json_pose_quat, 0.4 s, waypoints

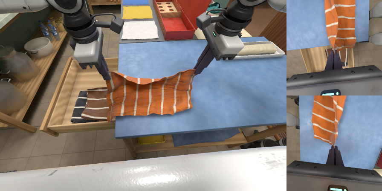R 459 -246 926, 12 3 -99, 99 0 12, 2. L 458 103 926, 13 -4 -99, -99 0 -13, 2. Base. Head -5 56. Camera 141 -6 1249, 56 -5 -83, -9 -100 0
{"right": {"position": [0.459, -0.246, 0.926], "rotation": [0.032, 0.706, 0.706, 0.057], "gripper": 0.002}, "left": {"position": [0.458, 0.103, 0.926], "rotation": [0.033, -0.704, 0.707, -0.058], "gripper": 0.002}, "base": [0.000, 0.000, 0.000], "head": [-0.087, 0.977]}

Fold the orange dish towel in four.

{"right": {"position": [0.484, -0.248, 0.916], "rotation": [0.034, 0.705, 0.706, 0.058]}, "left": {"position": [0.483, 0.100, 0.916], "rotation": [0.036, -0.703, 0.708, -0.059]}}
